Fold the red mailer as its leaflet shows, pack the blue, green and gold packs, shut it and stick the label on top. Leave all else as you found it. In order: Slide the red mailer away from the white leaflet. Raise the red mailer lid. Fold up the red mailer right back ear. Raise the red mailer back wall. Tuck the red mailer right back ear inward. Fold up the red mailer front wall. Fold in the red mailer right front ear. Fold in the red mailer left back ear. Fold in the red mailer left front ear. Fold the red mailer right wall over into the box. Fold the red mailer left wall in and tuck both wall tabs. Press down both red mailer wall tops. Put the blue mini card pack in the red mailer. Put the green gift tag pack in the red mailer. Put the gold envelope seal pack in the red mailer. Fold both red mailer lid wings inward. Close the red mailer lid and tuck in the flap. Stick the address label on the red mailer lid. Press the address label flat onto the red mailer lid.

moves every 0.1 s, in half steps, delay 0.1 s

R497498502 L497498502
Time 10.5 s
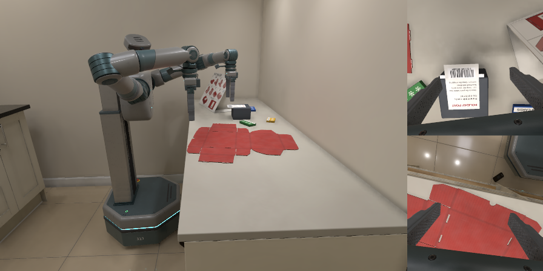C519 R485572518500600500494500600128e409515482 L546576632500600500494500600128e502521705

B499498500
B498494500
B496487499
B493480498
B491473498
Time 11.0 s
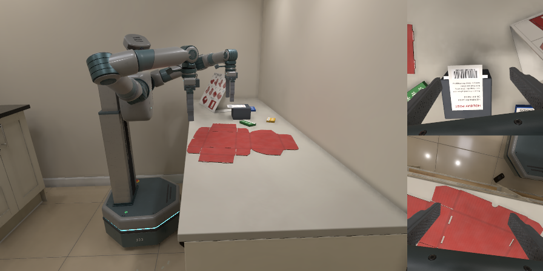C519 R485572516500600500494500600128e408515480 L545576630500600500494500600128e502521702

B489467498
B487461498
B485456497
B484451497
L498498501 B482446496
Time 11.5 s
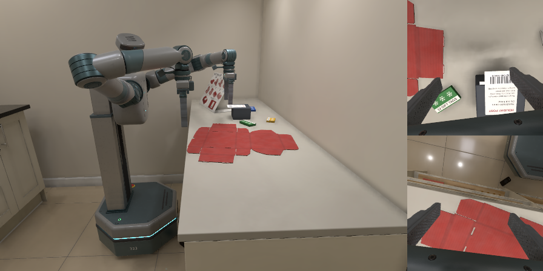C519 R478572494500600500495500600128e402515461 L540576607500600500495500600128e497521683

R498498501 B480441496
B479437496
B478435496
B477433496
B477431495
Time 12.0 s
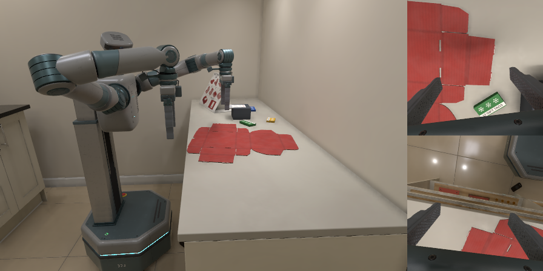C519 R467573460500600500496500600128e391515430 L530576573500600500496500600128e489521650

B477429495
B476428495
B476428496
B476429496
B477431495
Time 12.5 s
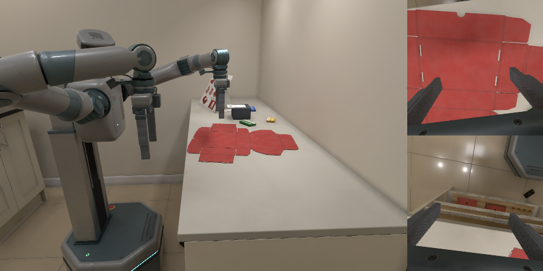C519 R454573421500600500498500600128e377515392 L519576532500600500498500600128e479521611

B477433495
B478436496
B479439496
B481443496
B482447497
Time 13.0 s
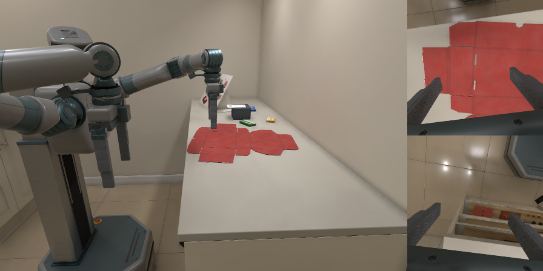C519 R441572385500600500499500600128e364515357 L508576496500600500499500600128e469521574

B484451497
B485457497
B488463497
B490469498
B492474499
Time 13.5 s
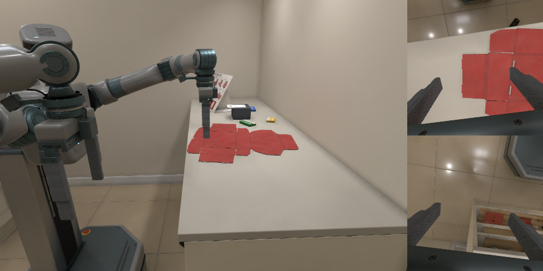C519 R432572361500600500501500600128e354515333 L500576471500600500500500600128e462521549

B493481499
B496488499
hold
hold
hold
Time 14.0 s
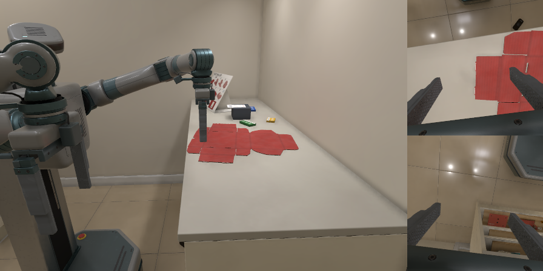C519 R429572354500600500501500600128e350515324 L498576464500600500501500600128e459521539

hold
hold
hold
hold
hold
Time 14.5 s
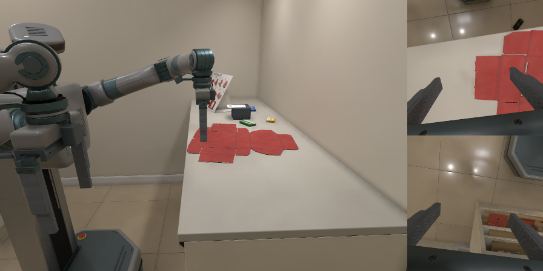C519 R429573354500600500501500600128e350515324 L498576464500600500501500600128e459521539

R498492504 L498458504
R497486502500500500460 L497418502500500500460
R498480501500500500460 L497386499500500500460
R496480500500500500460 L496388500500500500460
R497486502500500500471 L497422502500500500472
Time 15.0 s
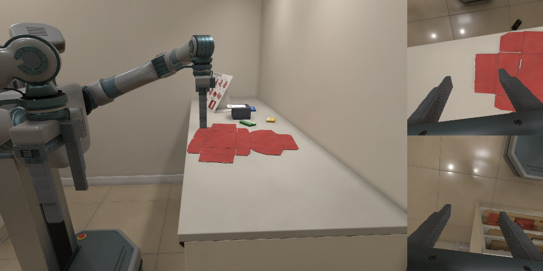C519 R429570354500600500501500600080e350514324 L498563464500600500501500600077e457516537

L498458504
R499496503
hold
hold
hold
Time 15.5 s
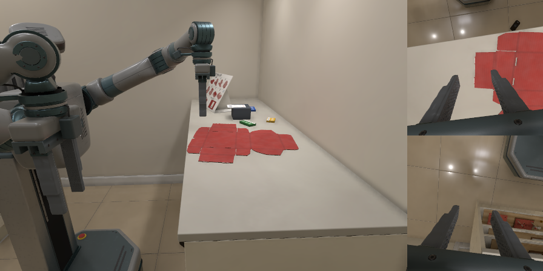C519 R429569354500600500501500600061e350513325 L498556464500600500501500600060e455511534

hold
hold
hold
R496496505 L498498504
L496498505
R495496503
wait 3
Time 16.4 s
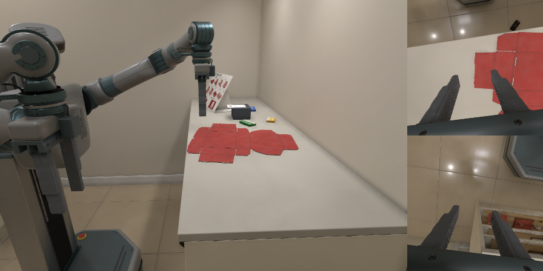C519 R429569355500600500501500600061e350513325 L497556464500600500501500600060e455511535

hold
L499498503499500498500
L504498502498502497500
L513498502495502496500
L520500502492504495500e501502506
L530502503489506493500
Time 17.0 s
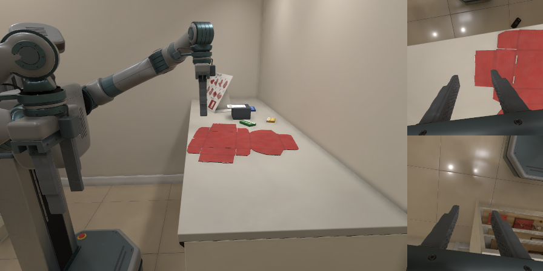C519 R429569354500600500501500600061e350513325 L499556464501600499502501600060e455511535

L540502504487508489500
L548500506484510486500
L557498505482510483500
L565498507479512478500
L576496510479514473500
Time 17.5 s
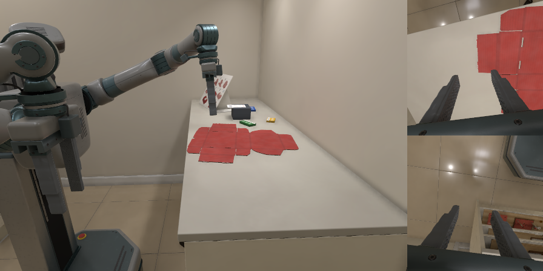C519 R429569354500600500501500600061e350513325 L509556465510599488509512599060e456513540

L585492516478516471500
L592486521477516467500
L600482526477516462500
L606476536478518457500
L612470544481518453500
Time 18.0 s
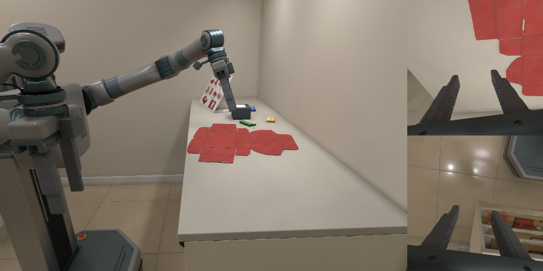C519 R429569354500600500501500600061e350513325 L529554468530591470525524594060e458519551

L615462554484518447500
L617454565485518441500
L618446578489516436500
L614438594493514431500
L610428606498512428500
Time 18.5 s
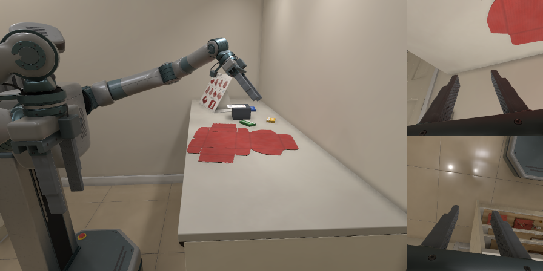C519 R429569354500600500501500600061e350513325 L552547479554571456544520587060e459527566

L599422620502512423500
L589414633509510419500
L575412646516506415500
L558404657521502412500
L537402665527498411500e464556590
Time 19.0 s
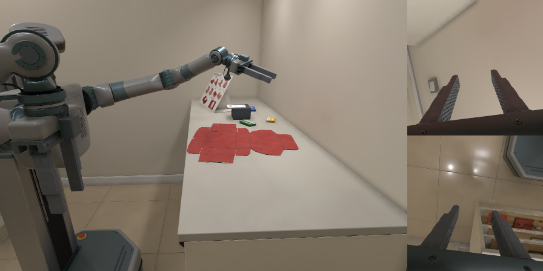C519 R429569354500600500501500600061e350514325 L575528508583529452554483582060e455537585

L516400668534494409500e458556589
L494398670541490407500e457558583
L472400665549486404500
L449404651558482403500
L430406627569480402500
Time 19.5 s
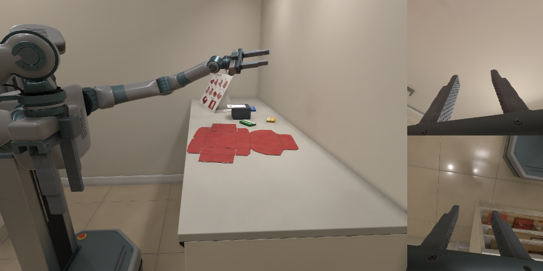C519 R429569355500600500501500600061e350514325 L576507544589482458519432570060e445548605

L415416594581478399500
L407430552592476397500e463518544
L409452504602474398500e479504527
L419474460607476402500
L434500423609478405500
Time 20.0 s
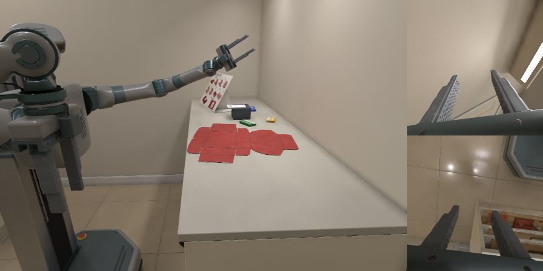C519 R429569355500600500501500600061e350514325 L559492558570451448449415511060e435553617

L447522399607482411500
L461544386608486415500
L468560386605490419500
L474576392604494420500
L479590405603500423500
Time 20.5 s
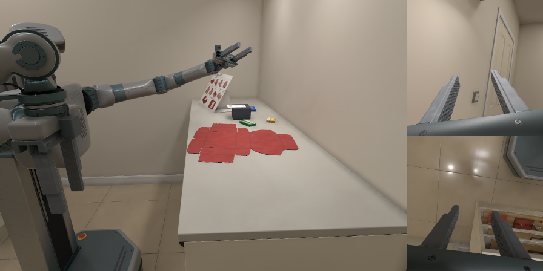C519 R429569355500600500501500600061e350514325 L549499536549466419413480455060e438548615

L486602420602504426500
L491610440603508430500
L494614459600512434500
L498614482598514438500
L501612502595518444500
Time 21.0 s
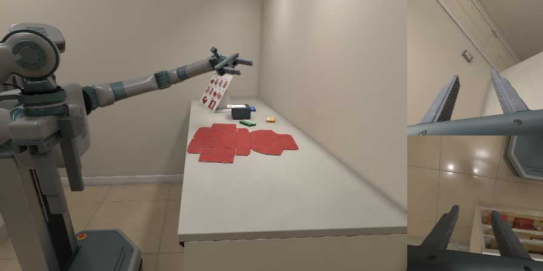C519 R429569355500600500501500600061e350514325 L547522521538511408422558475060e443540607

L506606522593520448500
L507600538591522454500
L509590553588524460500
L509578565585524467500
L509564576581524472500
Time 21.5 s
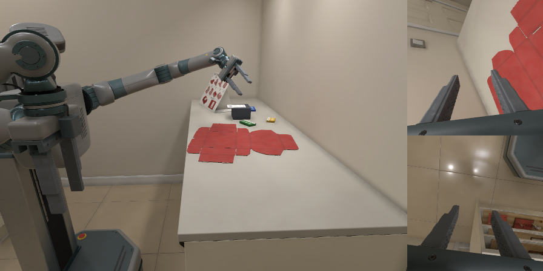C519 R429569355500600500501500600061e350514325 L549545527536556425450579535060e445531601

L509552584577522476500
L508540589573520481500
L504528591569520486500e506468468
L503518589565518488500e508474471
L500508589560516491500e508478474
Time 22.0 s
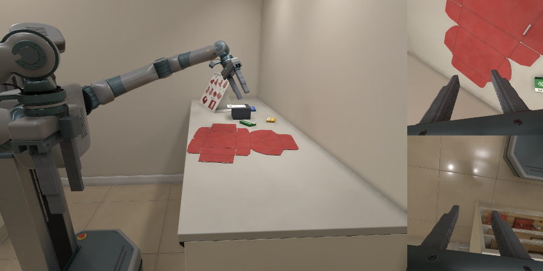C519 R429569354500600500501500600061e350514325 L551555545538583458471553580060e446523595

L500502584555514494500
L497496579547512497500
L497490572544510499500
L496488566538508500500
L495486557533508501500
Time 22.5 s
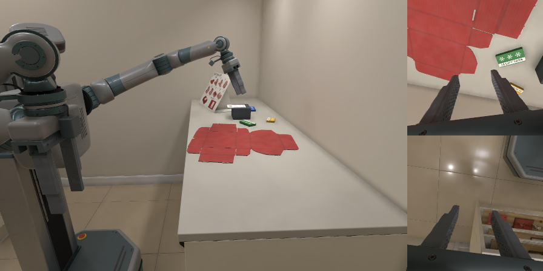C519 R429569354500600500501500600061e350514325 L551556561538591486481523596060e446518591

L494486548528506499500
L493488539522504501500e504496488
L494488529517502501500
L495492522510502501500
L496494512507502500500
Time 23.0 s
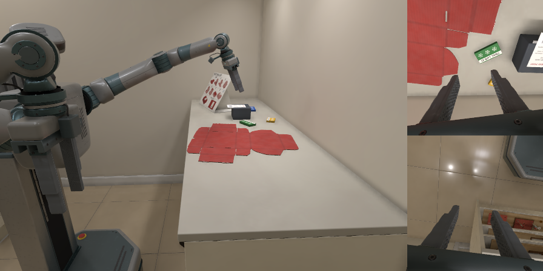C519 R429569354500600500501500600061e350514325 L551553571537593504486502599060e446515589

hold
L497498502
hold
hold
hold
hold
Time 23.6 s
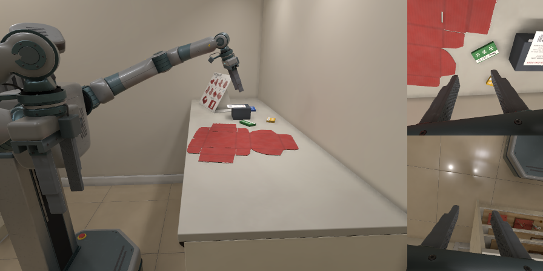C519 R429569354500600500501500600061e350514325 L551553572537593506486500599060e446514589

R499498503
R500500504502502499500
R503502505505504497500
R507504507509506495500
R511504510512508493500
R516506511515508493500
R520508514516510492500e509542485
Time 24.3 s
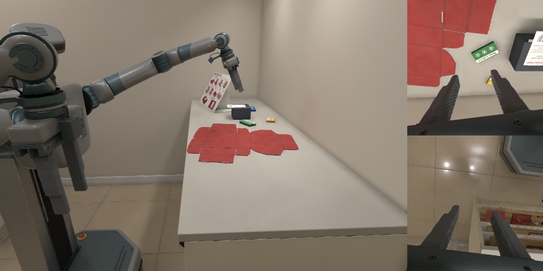C519 R430570356502600505504495600061e350516324 L550553572537593505486500599060e446514589

R525510518521512492500e515554482
R530512522524514490500e515562482
R535512523527516491500e519568481
R541512524529516489500e522574482
R547512527529516489500e529582482
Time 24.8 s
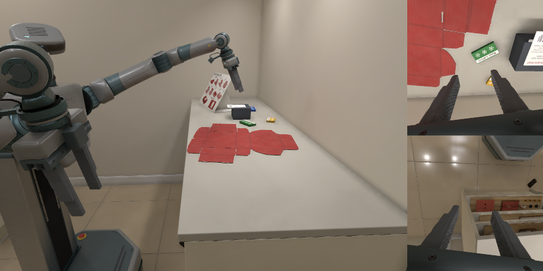C519 R436572359510598520512479597061e352528320 L550553572537593505486500599060e446514589

R555514532531516490500e536584485
R561516535531516490500e547588488
R570516537531516490500e556590492
R577516542530514491500e564596498
R584516549528514492500e577594502
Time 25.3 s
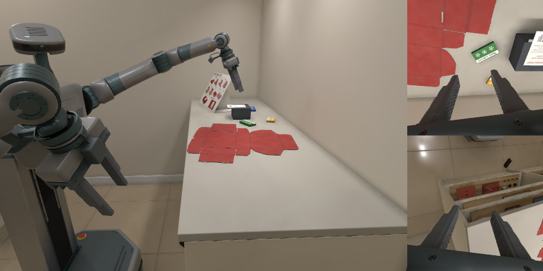C519 R449576365520589540521456587061e359545317 L551553572537593505486500599060e446514589

R591514557526512493500e587588508
R598512564524510493500e594576515
R603506573522508494500e605568522
R609500586522504494500e612560530
R605496595517502494500e620550539
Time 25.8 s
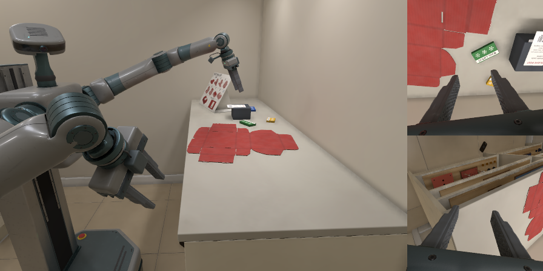C519 R469579377528579555526439575061e377563319 L551553572537593506486500599060e446514589

R605492607514500496500e624534546
R603490618511500498500e629522554
R600490629507496500500e636510565
R592492636503494501500e635494572
R586496640497492502500e633484580
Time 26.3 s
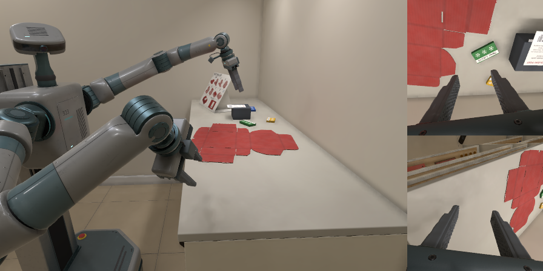C519 R493578400528572563525431568061e404570329 L551553572537593506486500599060e446514589

R577500641490490504500e628470586
R567504640486490504500e622460592
R557506636482488504500e613452597 L497498502
R550508629476490503500e604444601
R544508621472490501500e594434604 Le506502491
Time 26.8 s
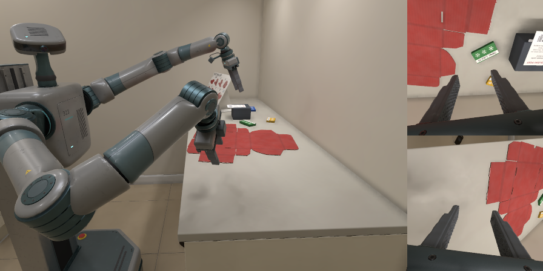C519 R509579430521577560522437574061e431563348 L551553572537593506486500599060e446514589

R540506611469492500500e583426604 Le505502492
R536500600468492498500e571422604
R532496591466494495500e563422607
R529492578467496492500e550418601
R528488569466498490500e539422598
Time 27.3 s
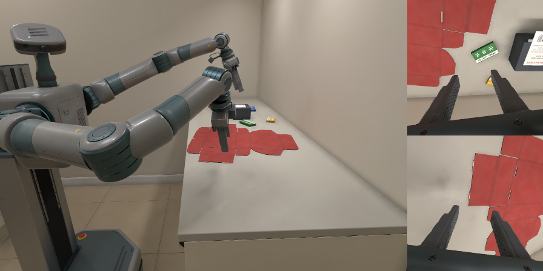C519 R519581454516589543516455588061e449547370 L551553572537593505486500599060e446514589

R528484558467500488500e533426597
R528480549467500488500e526430597
R527476540468500487500e517430588
R523474533471502487500e511434583
R520472525474502485500e507444573
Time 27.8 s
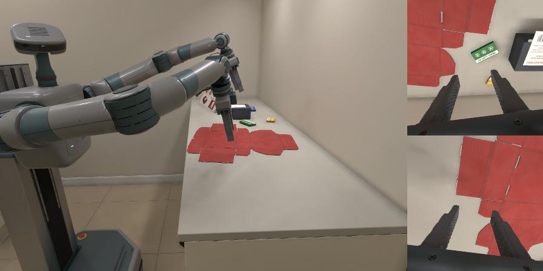C519 R525578466522595522513475596061e455530390 L551553572537593505486500599060e446514589

R519470519477502486500e503450566
R518472515478502487500e500456561
R516472511481502488500e499460557
R512476509484502489500e499468548
R510478505488502491500
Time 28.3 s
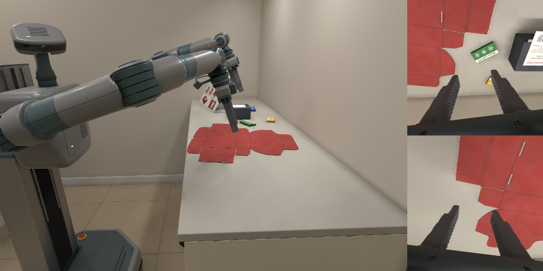C519 R530572472532595502513494599061e455518404 L551553572537593505486500599060e446514589

R507482503490502492500
R503486501
hold
hold
hold
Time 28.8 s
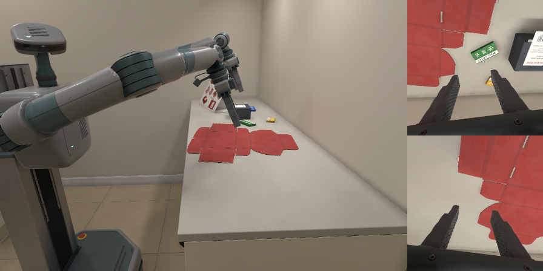C519 R532569473537593495514500599061e455514409 L551553573537593505486500599060e446514589

R499498498500500500500
hold
R497508499 L496520498
R496526498500500500494 L496554498500500500494
R496540498 L497588499
R499548498500500500480 L497602499500500500481
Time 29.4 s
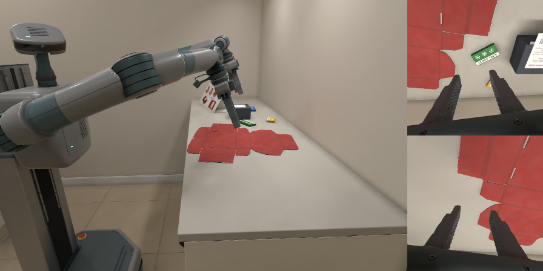C519 R532571473537593495514500599055e455515409 L550558572537593505486500599054e446515591

R499552498 L499606498
R497556499500500500466 L496604498499500498465
R496562498 L496604498
R496568498 L496604498
R498556497 L496582498
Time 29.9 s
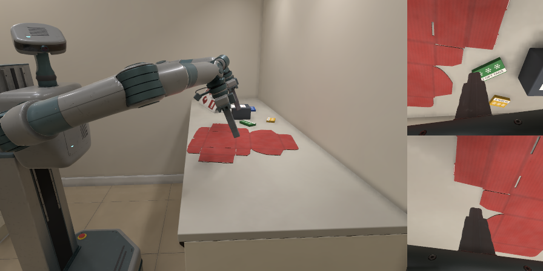C519 R532584473537593495514500599000e457521407 L551581573537593505486500599000e445526598

R498534497 L496546498
hold
L496496498500500500500
hold
R497498499
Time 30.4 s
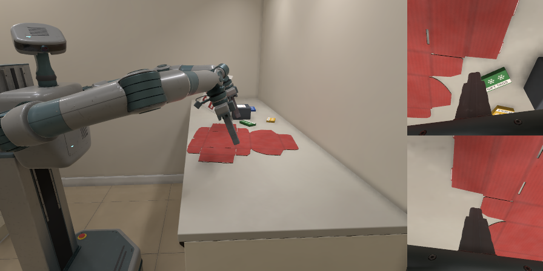C519 R532590473537593495514500599000e458525406 L550590572537593505486500599000e445532601

L499498498
hold
R498498497 L500496496
L499496494
hold
hold
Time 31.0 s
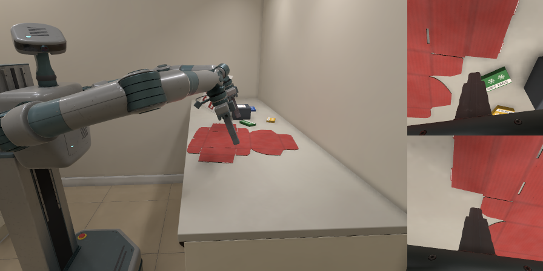C519 R532590473537593495514500599000e458525406 L551590572537593505486500599000e446532600

hold
R507530496 L507528496
R513558494e511532510 L516558495
R517576494500502500500 L519576493
R516568495 L516568495
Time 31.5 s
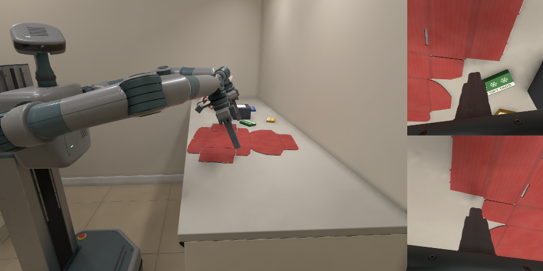C519 R533594472537593495514500599000e459527406 L552594572537593505486500599000e447534599

R504548500 L504546495
R495530503 L494528494
R487512510 L483514492500502500500
R481508514 L475508490
R473510517 L460508492
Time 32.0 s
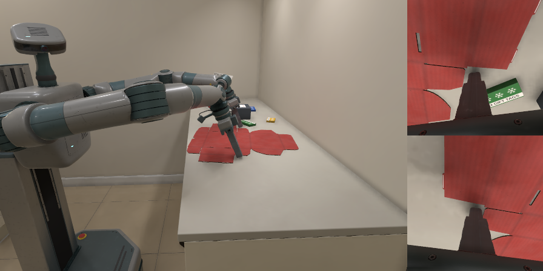C519 R535604472538592494515500599000e460532407 L553604571538592505486500599000e448539599

R464510515 L446508496
R452510513 L427508503
R442510512 L409510509
R436510511 L398510513
R434510510 L393510514e449494559
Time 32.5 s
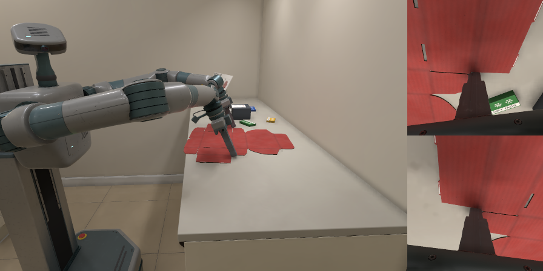C519 R529604474539592494515500599000e459530406 L542603571540592505487500599000e442537608

R434510510 L393510514e451492554
R437510508 L395510513
R440510509 L399510510
R443510507 L405510509
R448510506 L420510507
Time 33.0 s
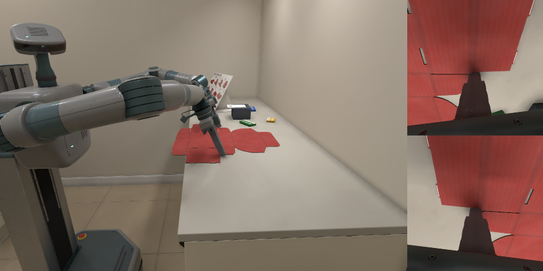C519 R518604476539592494515500599000e458528403 L522603573540592505487501599000e429536622

R456510506 L433510506
R470510504 L455510504
hold
hold
hold
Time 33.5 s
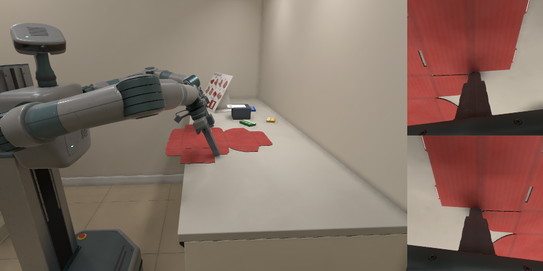C519 R513604477539592494515500599000e458527402 L513603574539592505487501599000e422536627

R493500500 L494500501
R499492498 L499492503
R509490495 L507490507
R515492491 L515492509501498502500
R513504490 L511502507
R505514492 L505512501
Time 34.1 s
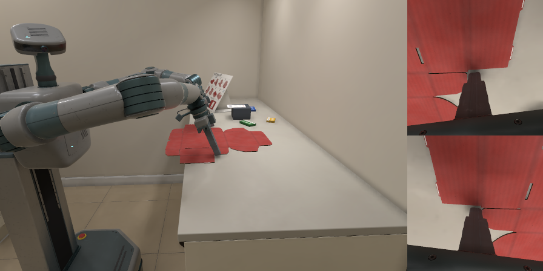C519 R514603477537593494514500599000e458527402 L514603576537593505487500599000e423536626

R501512497 L500512500
hold
hold
R495506503500498500500 L492504495
R488504507 L485502491
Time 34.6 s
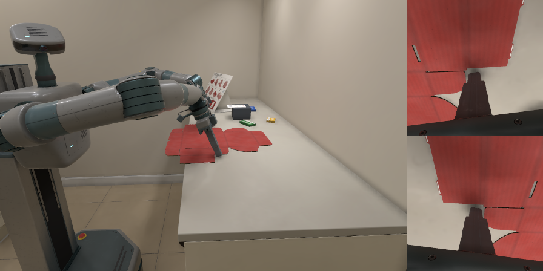C519 R514604476537593495515500599000e458528402 L515604576537593505486500599000e424536626

R480502510 L477502489
R473502509 L472502489
R475502508 L477500493
hold
R489502502
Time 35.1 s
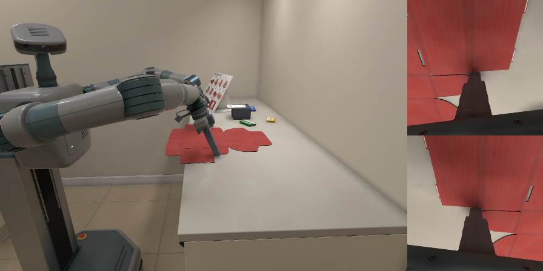C519 R512604477538593495514500599000e458527402 L512603575538592506486500599000e423536627

hold
hold
R502488499506506506500 L499488498
R508476498513512513500 L498476497497498502500
R516472500521524522500 L479470480489492509500
